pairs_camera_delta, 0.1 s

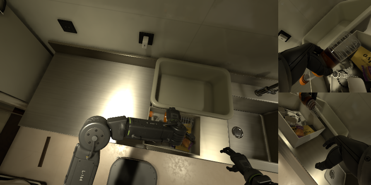R 416 322 639, -5 38 93, -10 -92 37, 58, tips 13 4 104, 20 74 105, 5 74 105, -9 34 55, -18 32 50. L 178 142 708, 2 39 92, -23 90 -38, 54, tips 13 -10 105, 17 -78 107, 4 -75 105, -11 -75 102, -23 -75 91. Base. Camera 1666, 5 -38 -92

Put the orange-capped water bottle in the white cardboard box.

R: position x=+0 y=+0 z=+0 grip=+1 thumb thumb_x=+0 thumb_y=+0 thumb_z=+0 index index_x=+0 index_y=+1 index_z=+0 middle middle_x=+0 middle_y=+1 middle_z=+0 ring ring_x=+0 ring_y=+0 ring_z=+0 little little_x=+0 little_y=+0 little_z=+0 | L: position x=+12 y=+36 z=+57 rotation rx=+0.2 ry=-2.3 rz=-7.2 grip=-15 thumb thumb_x=-1 thumb_y=-10 thumb_z=-1 middle middle_x=+0 middle_y=+7 middle_z=+0 ring ring_x=+0 ring_y=+3 ring_z=+0
